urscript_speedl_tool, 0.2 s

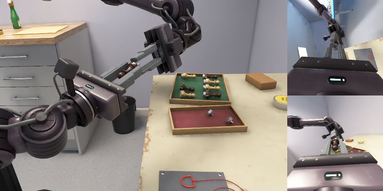R -37 157 461, 62 -19 76, 79 15 -60, 26. L -17 154 485, -61 13 -78, 31 95 -8, 19. Camera 350, -2 43 90, 100 5 0

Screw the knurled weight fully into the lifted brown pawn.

speedl(in_tool([0.002, 0.002, 0.000, -0.12, -0.01, 2.20]), a=5) # right
rq_move(255) # right
speedl(in_tool([-0.001, 0.002, 0.003, 0.01, 0.04, 2.16]), a=5) # left
rq_move(225) # left
